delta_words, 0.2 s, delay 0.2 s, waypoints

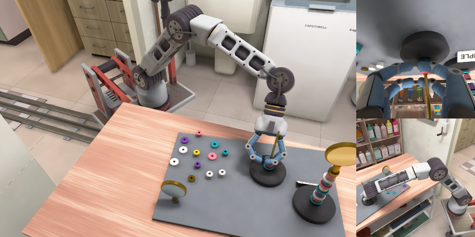R 208 694 473, -22 77 -60, 94 0 -35, 6, tips 18 -12 131, 18 11 130, -18 11 131, -18 -11 131. Base. Camera 1607, -5 71 70, 100 7 0

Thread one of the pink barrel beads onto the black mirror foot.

R left 12 away 10 tipaway 0 open 1t500500500i500501501m500500500r500500500 B500500500
